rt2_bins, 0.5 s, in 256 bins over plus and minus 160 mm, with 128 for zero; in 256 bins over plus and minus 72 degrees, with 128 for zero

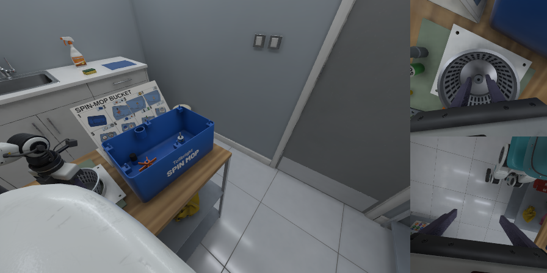R 301 -300 322, 0 0 -100, 0 100 0, 128. L 112 607 32, 0 0 -100, 45 -89 0, 42. Base. Head 34 40. Camera 140 48 569, 63 43 -65, 56 -83 0

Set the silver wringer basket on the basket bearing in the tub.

0 128 128 128 128 128 128 0 128 128 123 128 128 128 213 128 128 128 128 128
